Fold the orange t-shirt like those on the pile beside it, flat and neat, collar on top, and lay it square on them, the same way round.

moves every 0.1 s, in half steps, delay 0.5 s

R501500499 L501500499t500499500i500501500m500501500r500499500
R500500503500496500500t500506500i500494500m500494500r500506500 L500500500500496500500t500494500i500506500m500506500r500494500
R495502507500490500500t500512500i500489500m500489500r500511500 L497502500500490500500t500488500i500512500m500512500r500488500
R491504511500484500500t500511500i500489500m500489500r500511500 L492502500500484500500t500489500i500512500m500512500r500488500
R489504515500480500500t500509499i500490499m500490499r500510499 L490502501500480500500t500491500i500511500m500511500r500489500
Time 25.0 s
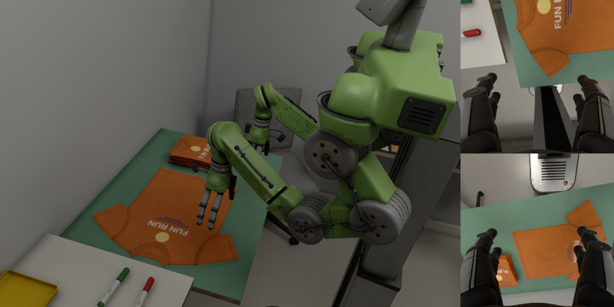C533 R542689527500600500459500409126t518426647i518574647m482574647r482426647e611654506 L510691463500600500541500591126t518574647i518426647m482426647r482574647e566655418

R489504518500478500500t500506500i500489500m500489500r500511500 L490504501500478500500t500494500i500511500m500511500r500489500
R488504517500478500500t500505500i500489500m500489500r500511500 L490504501500478500500t500495500i500511500m500511500r500489500
R487504518501476501500t500505500i500488500m500488500r500512500 L490504498500476500500t500495500i500511500m500511500r500489500
R486506521501474501500t500507500i500489500m500489500r500511500e481510506 L489504500501474501500t500493500i500511500m500511500r500489500e496502504
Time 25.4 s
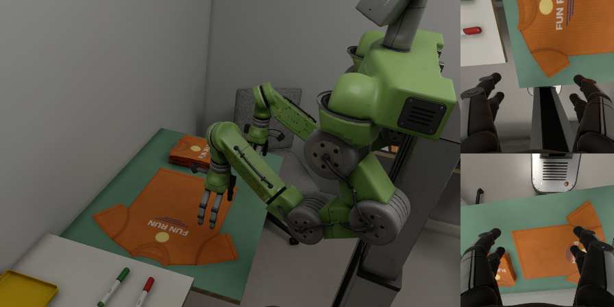C533 R541689529500600500468500405109t518438647i518562647m482562647r482438647e610654507 L508692463500600500532500595107t518562647i518439647m482439647r482561647e566655419

R486508524501472501500t500508500i500489500m500489500r500511500 L489506500500472500500t500492500i500511500m500511500r500489500e493502504
R485508522500470500500t500508500i500488500m500488500r500512500 L487506501500470500500t500491500i500512500m500512500r500488500e490502507
R484506523500470500500t500508500i500489500m500489500r500511500 L484504501499468501500t500491500i500510500m500510500r500490500
R484506523501468501500t500509500i500495500m500495500r500505500 L486506499500468500500t500491500i500505500m500505500r500495500
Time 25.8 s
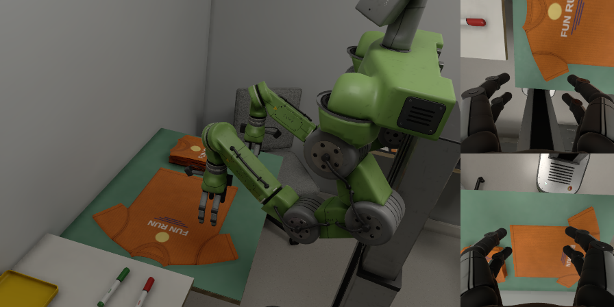C533 R538691533500600500483500401090t518444647i518550647m482550647r482450647e606653508 L506693463500600500517500599090t518556647i518450647m482450647r482550647e564657420

R485508525501466501500t500509500i500496500m500496500r500504500 L486506499501468501500t500492500i500504500m500504500r500496500e491502505
R483508526500466500500i500499500m500499500r500501500 L484504501501466501500t500498500i500502500m500502500r500498500e491500505
R482506528500466500500t500508499i500485497m500485497r500515497 L484506501500466500500t500492499i500516497m500516497r500484497e488502508
R482508528501466501500t500502500i500499500m500499500r500501500 L484508501500466500500t500497500i500501500m500501500r500499500e488502508
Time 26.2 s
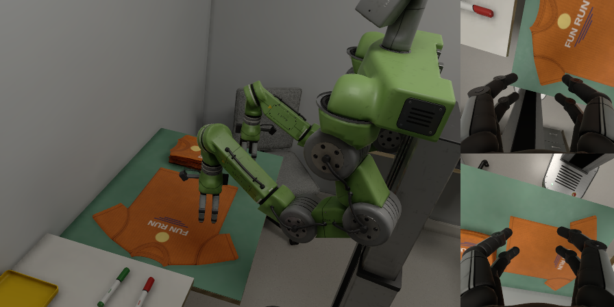C533 R534693539500600500509500400064t518455647i518536647m482536647r482464647e601654510 L502695464500600500491500600063t518543647i518464647m482464647r482536647e561657421

R482508528501466501500t500505499i500495499m500495499r500505499 L484506501500464500500t500498500i500499500m500499500r500501500e490500507
R481508526501466501500t500501500i500506501m500506501r500494501 L484506501499464501500t500499500i500493501m500493501r500507501e490500507
R481506526501466501500 L484506501499466501500t500498500e488502508
R483508526500464500500 L484506501501466501500e487500507
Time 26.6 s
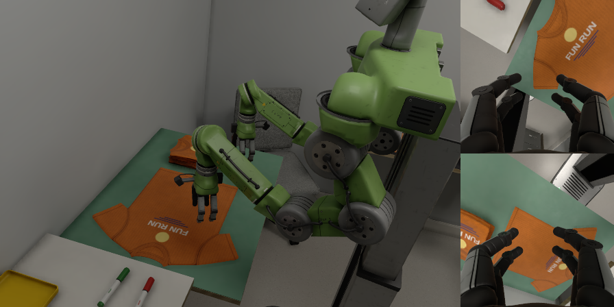C533 R530694544501600500532499405052t518464647i518531646m482531646r482469646e597653512 L499696464500600500469500595052t518538647i518469647m482469647r482531646e559658423

R483508526500466500500 L485504498501466501500e488500505
R482506525501468501500 L486506499500468500500e488504505
R482506525500468503500 L486506499500468500500
R485506525501468501500 L487504501500468500500
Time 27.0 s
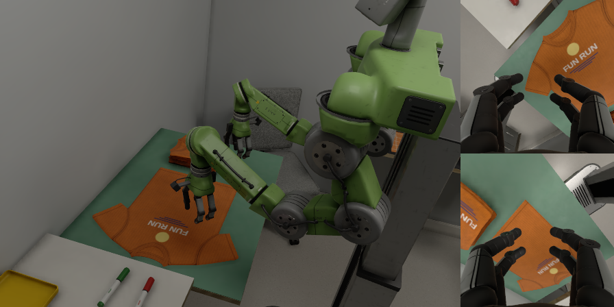C533 R525696550500600500555500417048t518467646i518531646m482531646r482469646e592653516 L495698464500600499444501583050t518534647i518468647m482468647r482532647e556658424

R485506522501470501500 L487504501500470500500
R486506521501472501500 L487504501501472501500
R488506519500474500500 L489504500501474501500
R488506519500476500500 L489504500500476500500
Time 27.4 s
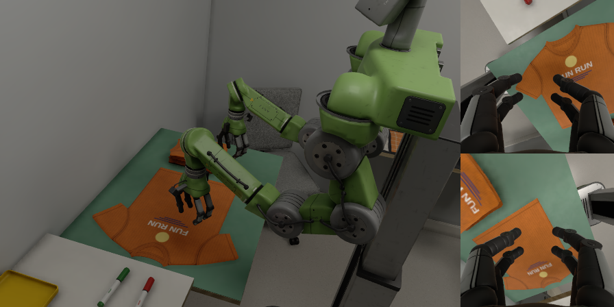C533 R521699557500600500577500436050t518467646i518533647m482533647r482467647e587652519 L491699464500600500423500564050t518533647i518467647m482467647r482533647e554658426

R488504517501478501500 L489504500500478500500e490498507
R489504515501478501500 L492504500500478500500e493496504
R491502514500480500500 L493502498499480501500
R492502512500484500500 L494502500500484500500
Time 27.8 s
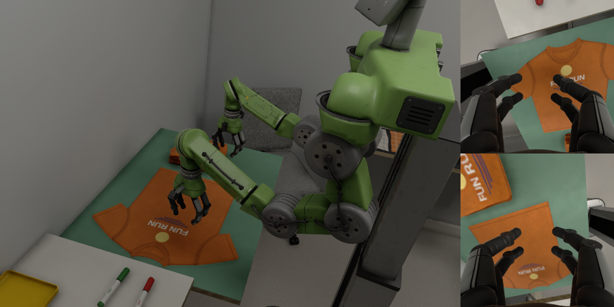C533 R518700561501600500588499452050t518467646i518533647m482533647r482467647e583651522 L488701465500600500412500548050t518533647i518467647m482467647r482533647e551660427

R495502507501490501500 L497500500501490501500
R500500503501496501500 L499500499
L501500499500498500500
hold
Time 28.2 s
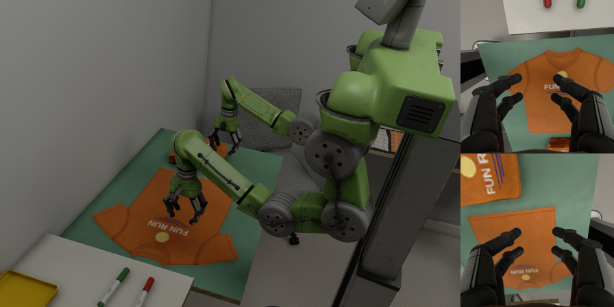C533 R515702565501600500595499469050t518467646i518533647m482533647r482467647e580649525 L485702465500600500405500531050t518533647i518467647m482467647r482533647e549660428

R501498499
hold
hold
R503498497 L503498497
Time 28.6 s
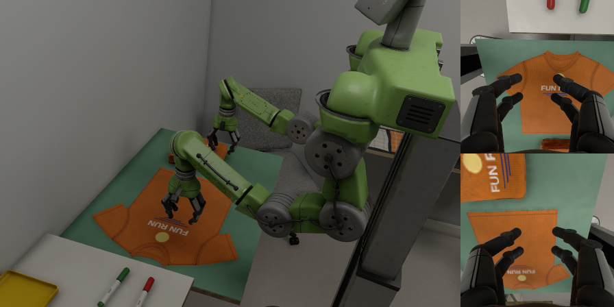C533 R514702566500600500596500472050t518467646i518533647m482533647r482467647e579649525 L485702465500600500404500528050t518533647i518467647m482467647r482533647e549661428

hold
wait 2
L501500499
R500508500e497510503 L501508499e499508501
R501522499e497524503 L501522499e499522501
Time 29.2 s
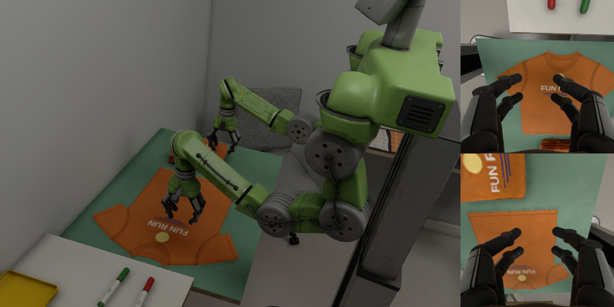C533 R514702566500600500596500472050t518467646i518533647m482533647r482467647e579649525 L485702465500600500404500528050t518533647i518467647m482467647r482533647e549661428

R501538499e499536501 L501538499e500534500
R501544499e499540501 L501544499e500540500
R501542499e499540501 L501542499e500542500
R503536497e499540501 L501538499e499540501
R503538497e499540501 L501538499e499540501
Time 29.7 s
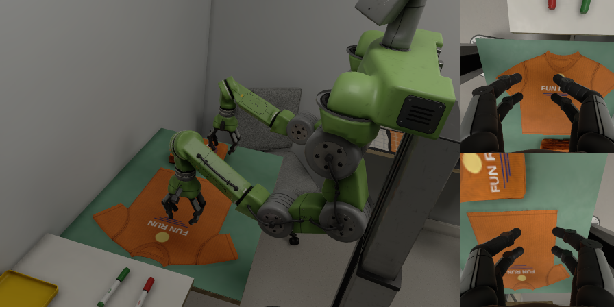C533 R514704566500600500596500472050t518467646i518533647m482533647r482467647e579652525 L485704465500600500404500528050t518533647i518467647m482467647r482533647e549663428

R501540499e499540501 L501538499e499540501
R501538499e497540503 L501538499e499540501
R501536499e499540501 L501536499e499538501
R501534499e499538501 L503536500e499538501
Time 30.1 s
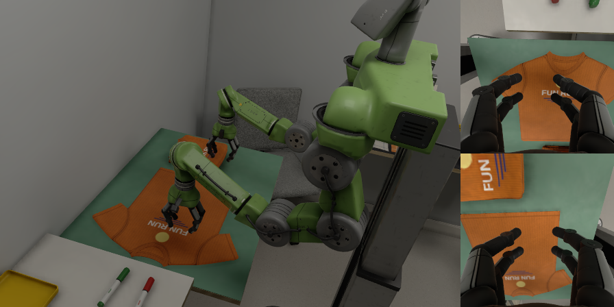C533 R514714566500600500596500472050t518467646i518533647m482533647r482467647e579661525 L485714465500600500404500528050t518533647i518467647m482467647r482533647e549672428

R501526499e497532503 L503528500e499532501
R501512499e497520503 L501512499e497520503
hold
hold
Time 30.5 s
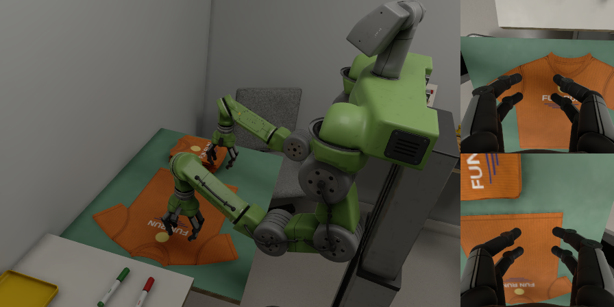C533 R514722566500600500596500472050t518467646i518533647m482533647r482467647e579670525 L485722465500600500404500528050t518533647i518467647m482467647r482533647e549681428

hold
hold
R501512499 L501512499
R501524499 L503524500
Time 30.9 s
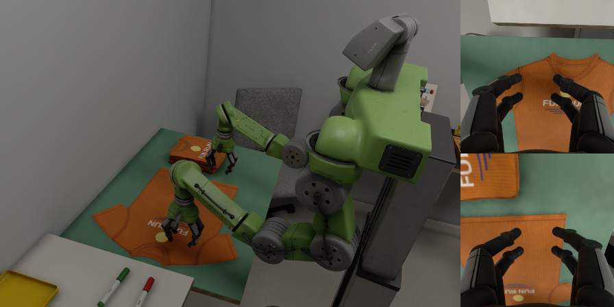C533 R514726566500600500596500472050t518467646i518533647m482533647r482467647e579675525 L485727465500600500404500528050t518533647i518467647m482467647r482533647e549686428

R501532499 L501532501
R501536499 L501536501
R501540499 L503542500
R501542499 L504544502
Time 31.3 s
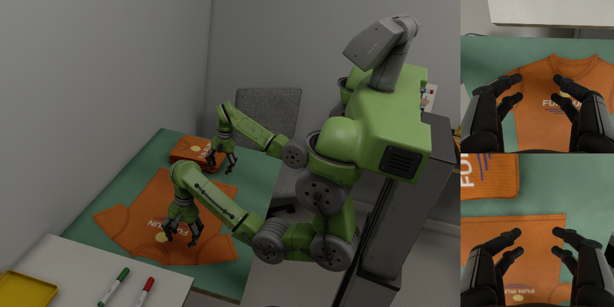C533 R514728566500600500596500472050t518467646i518533647m482533647r482467647e579675525 L485728465500600500404500528050t518533647i518467647m482467647r482533647e549686428

R501542499 L503542503
R501538499 L501538501
R501532499 L503532500
R501526499 L503526500
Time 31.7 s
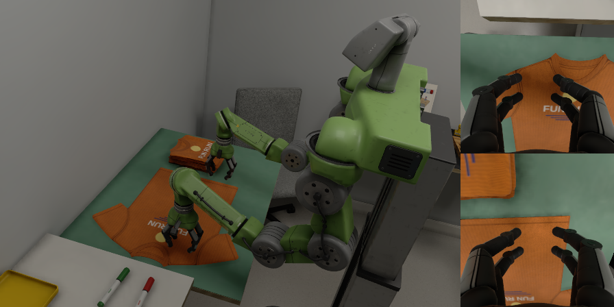C533 R514737566500600500596500472050t518467646i518533647m482533647r482467647e579679525 L485737466500600500404500528050t518533647i518467647m482467647r482533647e550690427

R501514499
L501504499
hold
hold
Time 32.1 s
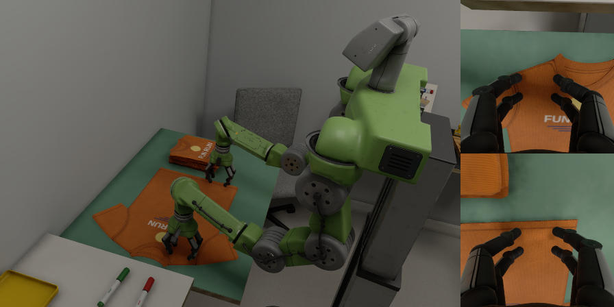C533 R514745566500600500596500472050t518467646i518533647m482533647r482467647e579682525 L485745466500600500404500528050t518533647i518467647m482467647r482533647e551694427

R501502499 L501502499
R501508499 L501508499
R501512499 L501512499
R501514499 L501512499
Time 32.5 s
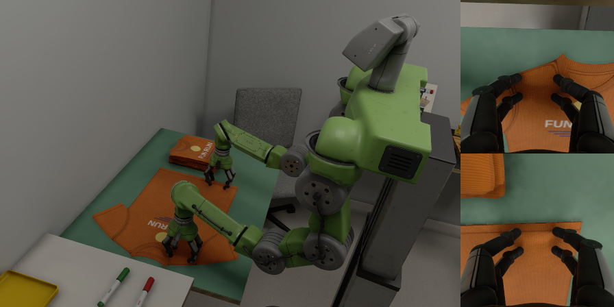C533 R514747566500600500596500472050t518467646i518533647m482533647r482467647e580683525 L485747466500600500404500528050t518533647i518467647m482467647r482533647e551695427

R501512499 L501512499
R501508499 L501510499
R501510499 L501510499
hold
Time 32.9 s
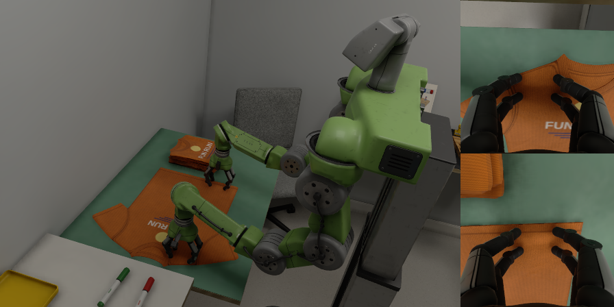C533 R514749566500600500596500472050t518467646i518533647m482533647r482467647e580684525 L485749466500600500404500528050t518533647i518467647m482467647r482533647e551695427

Rr500499500
Rt500500501
Rt500502500i500498500m500498500r500501500 Lt500498500i500502500m500502500r500499500
R504506499t500507499i500489498m500489498r500511498 L503506500t500494499i500509499m500508499r500492499
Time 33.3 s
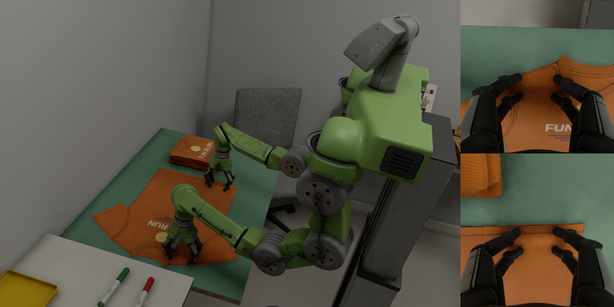C533 R514749566500600500596500472050t518467646i518533646m482533646r482468646e579684525 L485749466500600501404500528050t518533647i518467647m482467646r482532646e551696427

R504504499t500516496i500476494m500476494r500524494 L503504500t500486497i500520496m500519496r500481496
R501502499t500526491i500463486m500463486r500537486 L503502497t500477492i500533488m500533489r500467488
Rt500523492i500469487m500469487r500531487 Lt500477492i500530488m500531488r500469488
Rt500511498i500487497m500487497r500513497 Lt500488498i500514496m500515496r500485496
Rt500502502i500500503m500496501r500505501 Lt500498502i500500503m500503501r500496501
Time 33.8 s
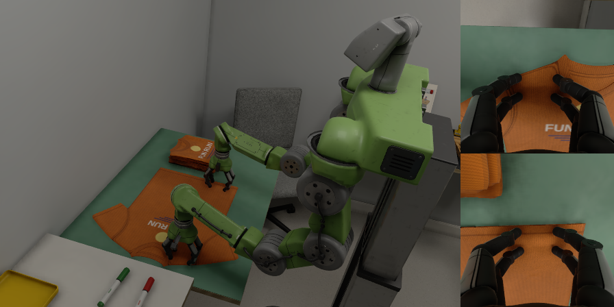C533 R514749566500600500596500472040t518471646i518527645m482528645r482473645e579684525 L485749466500600500404500528042t518529646i518471646m482470646r482529646e551696427

Rt500500502i500503504m500499502r500501502 Lt500500502i500498503m500500502r500499502
Rt500500501i500504503m500500501r500500501 Li500497503m500500502r500500502
Rt500496502i500507503m500504502r500496502 Lt500504502i500494503m500497502r500504502
Rt500490503i500514504m500512503r500488503 Lt500510503i500487504m500490503r500512503
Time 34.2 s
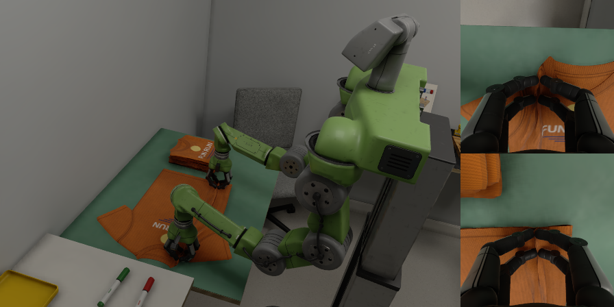C533 R514750566500600500596500472000t518489642i518504639m482508641r482492641e579684525 L485750466500600500404500528001t518511642i518494640m482491641r482508641e551696427

Rt500486503i500518504m500517504r500483504 Lt500514503i500483503m500485503r500516503
Rt500487502i500517503m500516503r500485503 Lt500513502i500486502m500485502r500514502
Rt500489501i500515502m500512502r500490501 Lt500510501m500488502r500511502
Rt500492501i500511502m500508501r500493501 Lt500507500m500491501r500508501
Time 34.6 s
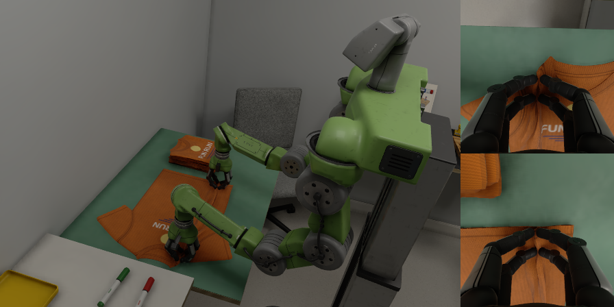C533 R514750566500600500596500472007t518487644i518509643m482511643r482490643e579684525 L485749466500600500404500528008t518513644i518489644m482488644r482511644e551696427

Ri500508501m500506501r500494501 Lt500505500r500506501
Rt500501500i500501500m500500501r500499500 Lt500499500i500501500m500500501r500501500
Rt500506498i500492498m500492498r500508498 Lt500491498i500513497m500513497r500487497
Rt500517495i500476492m500476492r500523492 Lt500479493i500529489m500529489r500471489
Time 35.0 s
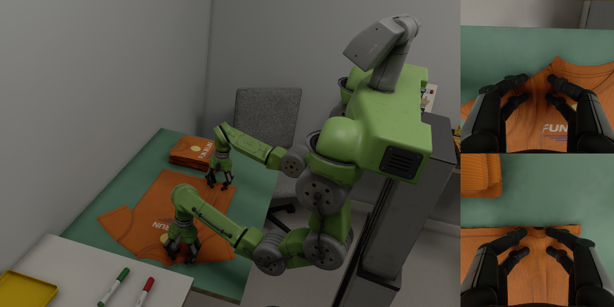C533 R514749566500600500596500472036t518474646i518525646m482526646r482476646e579684525 L485749466500600500404500528036t518526647i518475646m482475646r482525646e551696427

Rt500526490i500463484m500464483r500536483 Lt500470487i500540479m500542479r500458479
Rt500522492m500470486r500530486 Lt500479492i500527486m500528487r500472487
Rt500510498i500488497m500486496r500514496 Lt500491499i500510497m500514496r500486496
Rt500506499i500493499m500489497r500511497 Lt500494499i500508498m500511497r500488497
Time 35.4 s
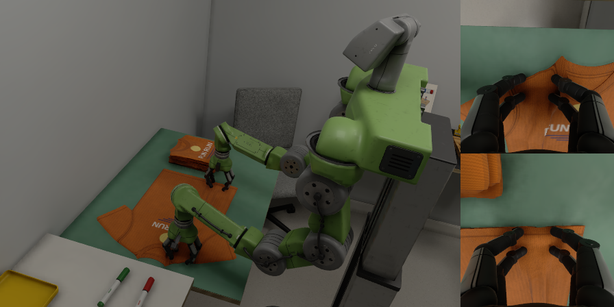C533 R514749566500600500596500472039t518473646i518527646m482527647r482475646e579684525 L485749466500600500404500528034t518527646i518476646m482474646r482525646e551696427

Rt500499502i500502503m500498501r500501501 Lt500501501i500499502m500502500r500498500
Rt500491503i500513505m500509503r500489503 Lt500508503i500487505m500491503r500509503
Rt500489503i500517505m500513504r500485504 Lt500511504i500483505m500487504r500513504
Rt500488503i500515504m500514504r500485504 Lt500510503i500484504m500486504r500514504
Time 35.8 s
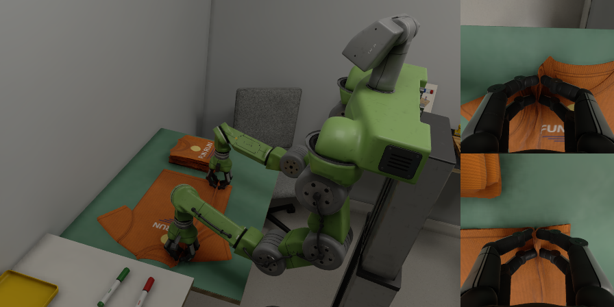C533 R514750566500600500596500472000t518490642i518506639m482509641r482493641e580684525 L485750466500600500404500528001t518511642i518495640m482491642r482509642e551696427

Rt500491502i500508502m500508502r500492502 Lt500507502i500492502m500491502
Rt500494501i500505501m500505501r500495501 Lt500505501i500497500m500494501r500507501
Rt500496501i500503501m500504501 Lm500495501
Rt500503499i500496499m500496499r500504499 Lt500497499i500505499m500503499r500496499
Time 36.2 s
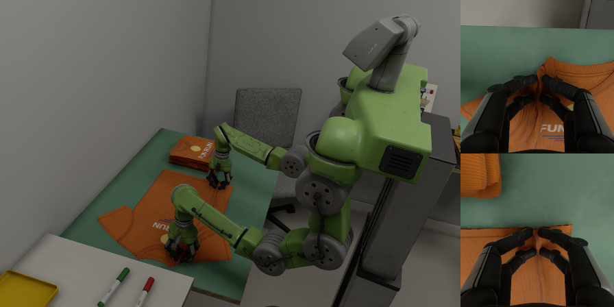C533 R514749566500600500596500472016t518483645i518515645m482515645r482485644e580684525 L485749466500600500404500528016t518517645i518485645m482485645r482515645e551696427

Rt500514496i500482494m500482494r500518494 Lt500489497i500514496m500514496r500485496
Rt500524491i500469486m500468486r500531486 Lt500482494i500523491m500524491r500475491
Rt500524489i500468483m500467483r500532483 Lt500481492i500526488m500527488r500473488
Rt500513495i500483493m500482492r500518492 Lt500490497i500513495m500514495r500486495
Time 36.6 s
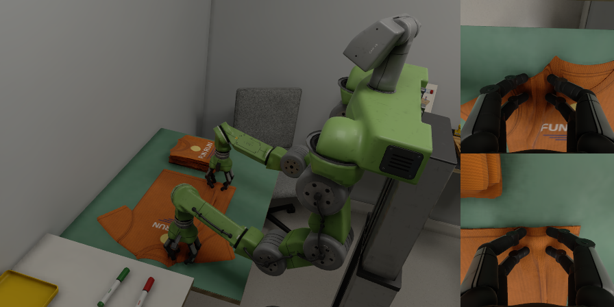C533 R514749566500600500596500472033t518475647i518523646m482523646r482477646e579684525 L485749466500600500404500528031t518524647i518478646m482477647r482524647e551696427

Rt500510497i500487495m500484493r500516494 Lt500494499i500508498m500510497r500490497
Rt500503500i500497500m500494499r500506499 Lt500500501i500500501m500503500r500498500
Rt500497502i500503503m500501502r500498502 Lt500504502i500496503m500497502r500502502
Rt500502500i500496500m500494499r500505499 Lt500500501i500501501m500502500r500497500
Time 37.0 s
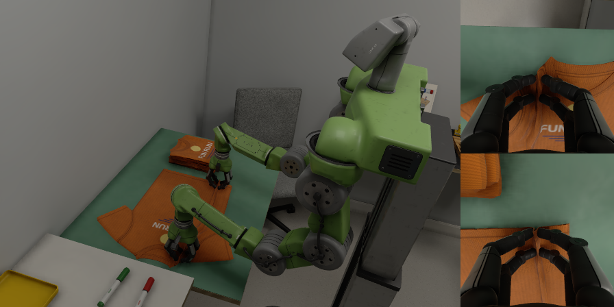C533 R514750566500600500596500472000t518490642i518506640m482508642r482492641e579684525 L485750466500600500404500528001t518511643i518493641m482491642r482509642e551696427

Rt500508497i500488496m500486495r500513495 Lt500495498i500507498m500508497r500492497
Rt500509497m500486494 Lt500492498i500511496m500511496r500488496
Rt500515493i500480489m500478488r500522489 Lt500487494i500517491m500519491r500481490
Lt500486494i500520490m500522490r500478489
Rt500522488i500470481m500468480r500532480 Lt500478488i500530481m500532481r500468480
Rt500524486i500468478m500466477r500534478 Lt500478487i500531480m500532480r500467479
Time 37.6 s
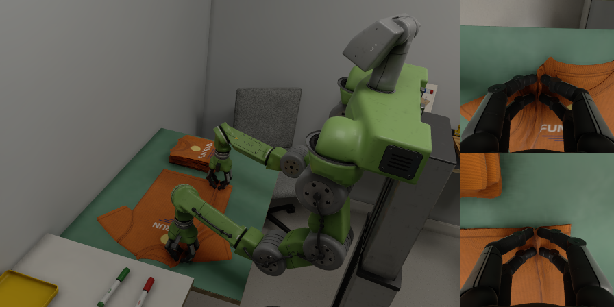C533 R514749566500600500596500472001t518489644i518506643m482508644r482491644e580684525 L485749466500600500404500528002t518511645i518493644m482490644r482509644e551696427

Rt500525485i500466476m500463474r500536475 Lt500474484i500535475m500536475r500463474
Rt500526484i500465474r500537474 Li500536474m500537474r500462473
Rm500463473 Lt500474484
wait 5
R501490499500500503500 L500490500500500503500
R501480499501500504500 L500480500501500504500
R500472500503500506500 L500474500503500506500
R500468500501500507500 L499468499502500509500
R500464500502500509500 L500466497502500509500
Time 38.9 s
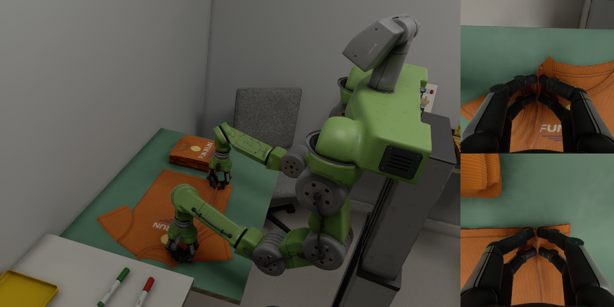C533 R514750566500600500596500472000t518490644i518506644m482508644r482492644e580684525 L485749466500600500404500528000t518509645i518493644m482492644r482508644e551696427

R500464500502500509500 L500462500502500509500
R500460500502500509500 L500460500502500509500
R499458501504500510500 L499456499504500510500
R500456500502500511500 L499458499502500511500
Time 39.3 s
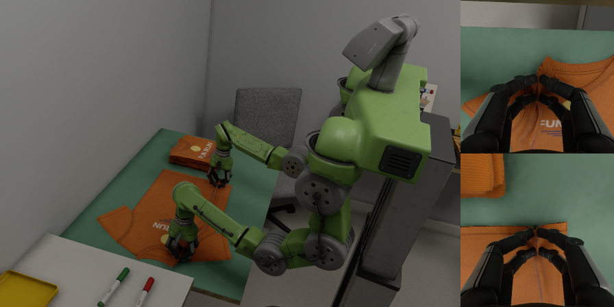C533 R514744566496600501596504472000t518490644i518506644m482508644r482492644e582684524 L485744466495600501404495528000t518509645i518493644m482492644r482508644e553695426

R500454500502500511500 L499456499502500511500
R500456500504500510500 L499456499504500510500
R500458500502500509500 L499458499502500509500
R499460501502500509500 L499460499502500509500
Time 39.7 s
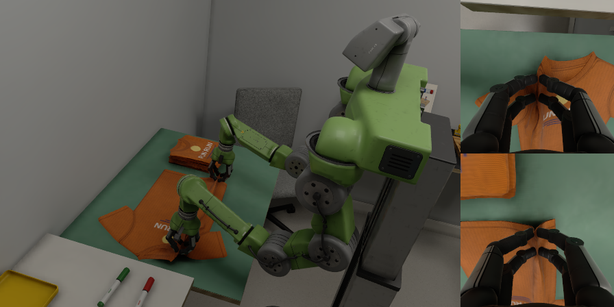C533 R513737566490599503595511472000t518490644i518505644m482507644r482492644e585683522 L484737466490599503404489528000t518509645i518493644m482492644r482508645e555694425

R499462501502500509500 L500462500502500509500
R500464500502500509500 L500466500502500509500
R501468499502500509500 L500468500502500509500
R500472500501500507500i500465475 L499472499501500507500
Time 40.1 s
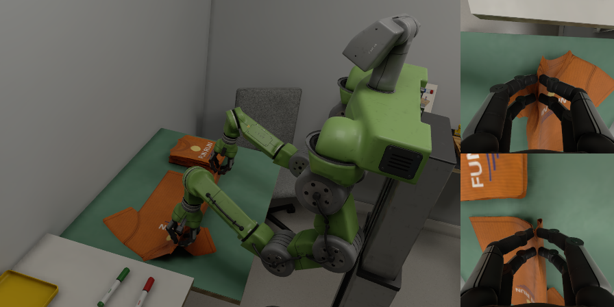C533 R513726567481598506594520472000t518490644i518505643m482507644r482492644e587682521 L483726466481598506406480527000t518509645i518493644m482492644r482508645e556692424

R500478500501498504500 L500478497501500504500
R500488500 L501488499
R501494499501500501500 L501496499
R501498499
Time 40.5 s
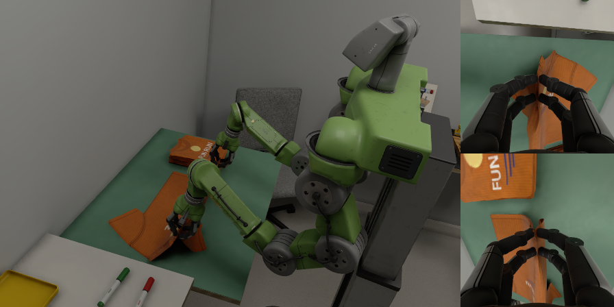C533 R512719567475597507593526473000t518490644i518505643m482507644r482492644e589681520 L483719466475597507407474527000t518509645i518493644m482492644r482508645e557691424

hold
L501498499500500503500
hold
L501498499500500500500
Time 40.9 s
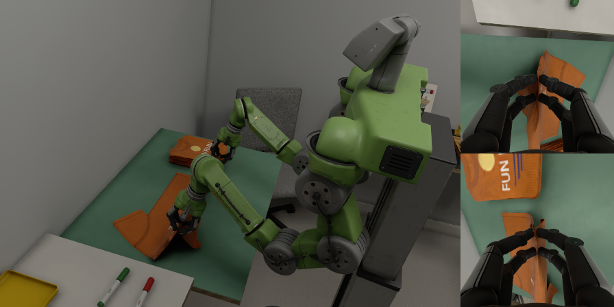C533 R512716567472596508592529474000t518490644i518505643m482507644r482492644e589680520 L483716466472596508408471526000t518509645i518493644m482492644r482509645e558690424

R501498499
hold
hold
hold
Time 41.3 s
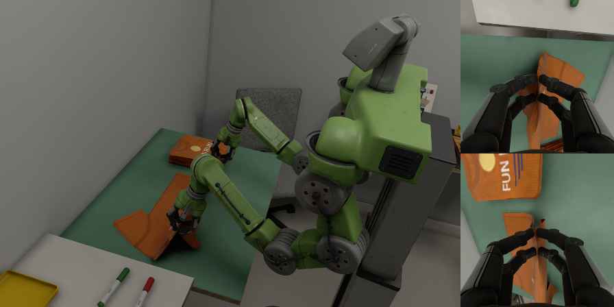C533 R512716567472596508592529474000t518490644i518505643m482507644r482492644e589680520 L483716466471595508408470527000t518509645i518493644m482492644r482509645e558691423

R501490499500500503500 L501490499500500503500
R501480499500500506500 L501480499501500504500
R504474499503500506500 L503476497503500506500
R504472499503500506500 L503474497503500506500
R501470499501500507500 L501470499501500507500
